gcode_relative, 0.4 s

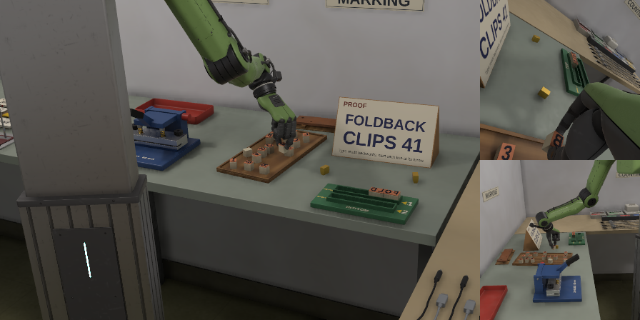R 307 -441 70, -5 4 -100, -77 -64 1, 8, tips 15 30 124, 15 62 125, 7 44 63, -10 42 56. Base. Camera -1463 -441 813, 91 6 -41, 4 -100 -6

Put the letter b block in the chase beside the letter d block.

G91 G1 X-34.6 Y-56.7 Z6.5 A-2.3 B-1.2 C21.5 S0.0
M100 (index) 1.1 -1.3 -0.1
M100 (middle) 0.1 1.0 -0.6
M100 (ring) -0.5 0.6 -0.9
